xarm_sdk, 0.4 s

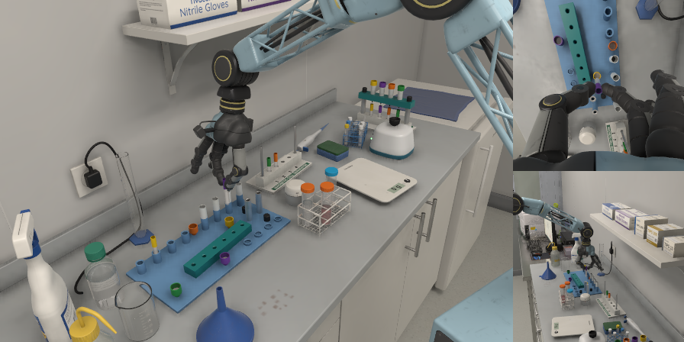R 726 331 1055, -2 21 -98, 99 14 1, 7, tips 0 -16 175, 30 97 175, 0 14 177, -30 103 173. Base. Camera -106 710 1592, 76 -43 -50, -52 -85 -5
arm.set_servo_cartesian([725.8, 331.5, 1054.8, 179.4, -11.9, 98.2])
arm.set_gripper_position(37)
arm.move_thumb(0.0, -16.2, 175.1)
arm.move_index(30.3, 97.1, 175.3)
arm.move_middle(0.0, 13.8, 177.5)
arm.move_ring(-30.3, 103.3, 173.2)
base.move(0.0, 0.0, 0.0)

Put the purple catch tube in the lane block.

arm.set_servo_cartesian([743.7, 221.2, 1088.4, 179.5, -12.4, 97.1])
arm.set_gripper_position(0)
arm.move_thumb(0.0, -8.8, 172.4)
arm.move_index(30.3, 94.9, 175.9)
arm.move_middle(0.0, 0.6, 172.1)
arm.move_ring(-30.3, 108.2, 169.8)
base.move(0.1, 0.0, 0.0)
